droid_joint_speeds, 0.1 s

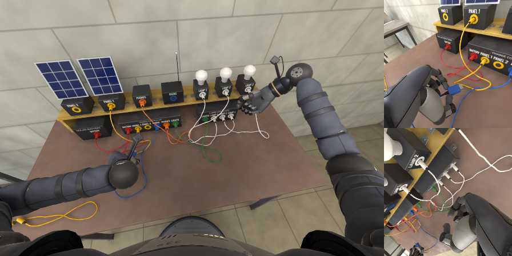R joints 45 37 -26 83 86 -95 97, 565 -181 231, -17 95 -26, 28 -20 -94, 7, tips 18 31 106, 18 63 108, 6 44 74, -10 41 66, -21 39 59. L joints 31 54 -72 137 4 -111 148, 389 245 98, 40 -14 -91, -34 -94 0, 4, tips 18 -33 106, 19 -60 108, 7 -45 62, -10 -44 55, -22 -43 50. Torso joints 772. Base. Head 0 53. Camera 124 0 655, 61 0 -80, 0 -100 0

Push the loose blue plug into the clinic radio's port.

[-0.01, 0.00, 0.00, 0.01, 0.00, 0.00, 0.00, 0.92, 0.000, 0.000, 0.000, 0.000, 0.000, 0.000, 0.000, 0.000, 0.000, 0.000, 0.000, 0.000, 0.000, 0.000, 0.000, 0.12, -0.36, -0.29, 0.01, -0.27, 0.07, -0.45, 1.00, 0.000, 0.000, 0.000, 0.000, 0.000, 0.000, 0.000, 0.000, 0.000, 0.000, 0.000, 0.000, 0.000, 0.000, 0.000, 0.002, 0.000, 0.000, 0.00, 0.00, 0.00]
